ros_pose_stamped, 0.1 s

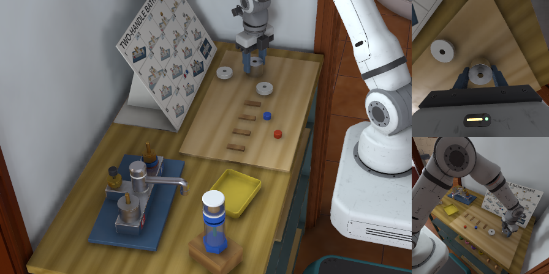R 477 -341 40, 0 -1 -100, -56 -83 1, 50. Camera 106 1329 1230, 23 -72 -65, -96 -28 -3
pose: {position: {x: 0.4765, y: -0.3413, z: 0.0398}, orientation: {x: 0.956, y: -0.292, z: 0.002, w: 0.003}}
gripper: {position: 0.0503}

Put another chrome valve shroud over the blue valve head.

pose: {position: {x: 0.4796, y: -0.3315, z: 0.0635}, orientation: {x: 0.956, y: -0.292, z: 0.002, w: 0.003}}
gripper: {position: 0.0424}
